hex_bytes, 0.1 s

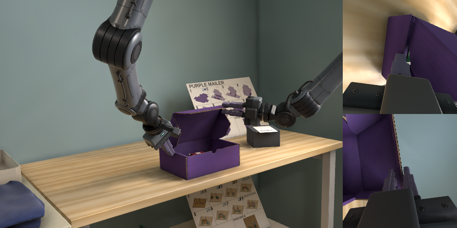R 185 229 1374, -93 -9 35, 6 -99 -9, 17. L -22 360 1302, 33 78 53, 67 -59 45, 0. Base. Camera 450, -1 17 98, 100 4 0

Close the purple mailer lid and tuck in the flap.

800800800800800800D39800800800800800800FF9800800800
